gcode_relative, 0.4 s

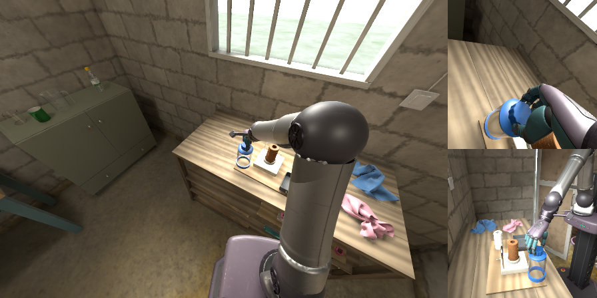R 581 161 202, 0 0 -100, 97 23 0, 41, tips 15 20 124, 21 77 125, 3 76 126, -13 68 122, -28 70 109. Base. Camera 20 171 796, 65 13 -75, 20 -98 0

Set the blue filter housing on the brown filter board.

G91 G1 X0.0 Y0.0 Z0.0 A0.0 B0.0 C0.0 S26.2
M100 (thumb) -1.7 -0.2 0.2
